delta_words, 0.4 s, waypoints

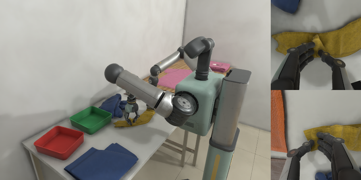R 132 743 1308, -2 100 -1, -42 -1 -91, 7, tips 0 -13 145, 23 11 146, 0 11 147, -23 11 147. L -26 739 1109, 0 100 0, 97 0 24, 9, tips 0 15 145, 23 -11 146, 0 -12 146, -23 -12 146. Base. Camera 764, 0 41 91, 100 0 0

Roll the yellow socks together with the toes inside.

R right 1 down 3 tipaway 0 open 1t500500500i500504502m500501500r500501500 L left 27 down 3 near 4 cw 1 close 1t500499500i500499501m500500500r500500500 B500500500
